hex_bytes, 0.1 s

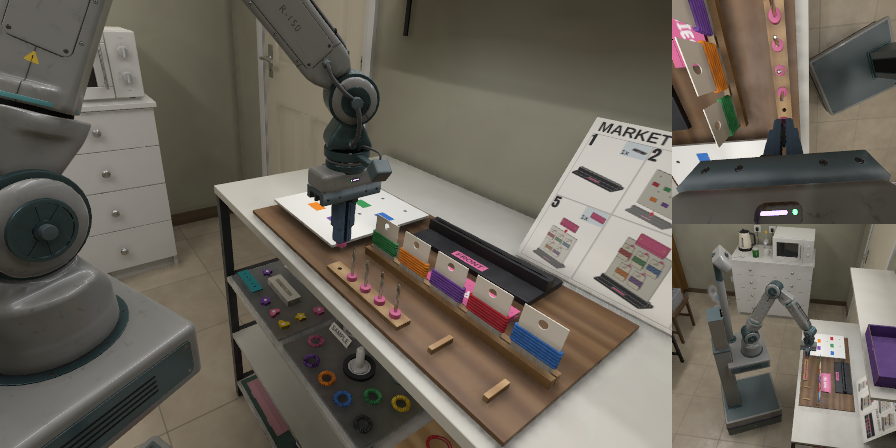R 26 321 575, 0 100 1, -83 1 -56, 4. Base. Camera 409, 2 47 88, 100 -5 0

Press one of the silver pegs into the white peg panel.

79D7A2712800800800FF6800800800
